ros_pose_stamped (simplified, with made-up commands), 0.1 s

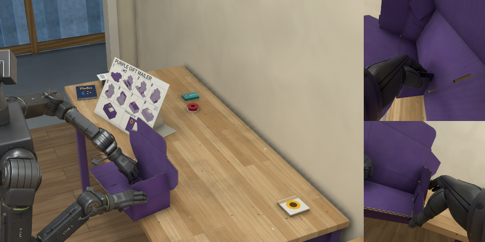R 446 -103 865, 50 32 -80, 86 -12 49, 81, tips 13 -13 102, 17 89 104, 4 91 104, -10 92 101, -23 89 85. L 512 119 804, 30 16 -94, -46 89 0, 0, tips 12 -35 104, 17 -46 106, 2 -44 105, -10 -43 101, -23 -41 91. Base. Camera -15 -1616 2118, 35 79 -50, 92 -40 0
right_pose: {position: {x: 0.4459, y: -0.1027, z: 0.8646}, orientation: {x: 0.682, y: 0.661, z: 0.307, w: 0.061}}
right_gripper: {position: 0.0806}
right_thumb: {thumb_x: 0.0125, thumb_y: -0.0128, thumb_z: 0.1021}
right_index: {index_x: 0.0171, index_y: 0.0890, index_z: 0.1042}
right_middle: {middle_x: 0.0036, middle_y: 0.0915, middle_z: 0.1040}
right_ring: {ring_x: -0.0104, ring_y: 0.0921, ring_z: 0.1013}
right_little: {little_x: -0.0234, little_y: 0.0888, little_z: 0.0851}
left_pose: {position: {x: 0.5125, y: 0.1194, z: 0.8038}, orientation: {x: -0.232, y: 0.957, z: 0.043, w: 0.170}}
left_gripper: {position: 0.0000}
left_thumb: {thumb_x: 0.0122, thumb_y: -0.0354, thumb_z: 0.1037}
left_index: {index_x: 0.0173, index_y: -0.0456, index_z: 0.1057}
left_middle: {middle_x: 0.0023, middle_y: -0.0436, middle_z: 0.1051}
left_ring: {ring_x: -0.0102, ring_y: -0.0427, ring_z: 0.1007}
left_little: {little_x: -0.0232, little_y: -0.0406, little_z: 0.0914}
base: {forward: 0.0000, left: 0.0000, turn_left: 0.000}

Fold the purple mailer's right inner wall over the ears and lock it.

right_pose: {position: {x: 0.4483, y: -0.1023, z: 0.8652}, orientation: {x: 0.678, y: 0.667, z: 0.305, w: 0.050}}
right_gripper: {position: 0.0805}
right_thumb: {thumb_x: 0.0127, thumb_y: -0.0124, thumb_z: 0.1023}
right_index: {index_x: 0.0188, index_y: 0.0905, index_z: 0.1032}
right_middle: {middle_x: 0.0035, middle_y: 0.0912, middle_z: 0.1048}
right_ring: {ring_x: -0.0104, ring_y: 0.0923, ring_z: 0.1013}
right_little: {little_x: -0.0240, little_y: 0.0903, little_z: 0.0840}
left_pose: {position: {x: 0.5124, y: 0.1193, z: 0.8070}, orientation: {x: -0.232, y: 0.957, z: 0.042, w: 0.169}}
left_thumb: {thumb_x: 0.0187, thumb_y: -0.0699, thumb_z: 0.0815}
left_index: {index_x: 0.0160, index_y: -0.0238, index_z: 0.0944}
left_middle: {middle_x: 0.0040, middle_y: -0.0340, middle_z: 0.1001}
left_ring: {ring_x: -0.0099, ring_y: -0.0410, ring_z: 0.0999}
left_little: {little_x: -0.0230, little_y: -0.0398, little_z: 0.0911}
base: {forward: 0.0001, left: 0.0000, turn_left: 0.000}
